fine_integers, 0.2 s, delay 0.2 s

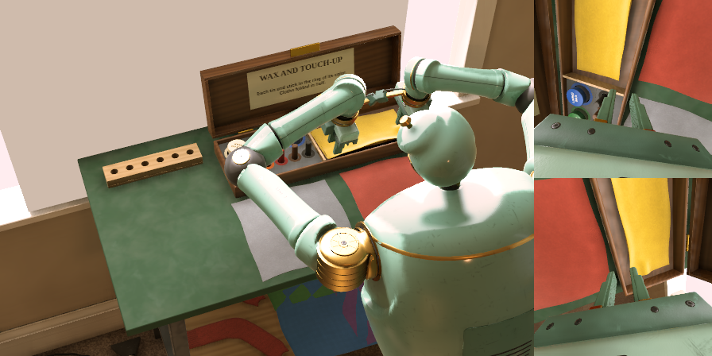R 557 -116 898, 25 1 -97, 97 0 25, 25. L 558 71 897, 25 0 -97, -97 1 -25, 26. Base. Camera -755 707 2272, 66 -23 -72, -34 -94 -2
55747,-11570,89846,20892,20841,2766,2527,55833,7135,89742,-20719,20988,-2633,2556,0,0,0

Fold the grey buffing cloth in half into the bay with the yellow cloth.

51610,-4726,89575,21331,21265,2019,3626,51811,13979,89425,-21169,21399,-1813,3556,1,-8,0
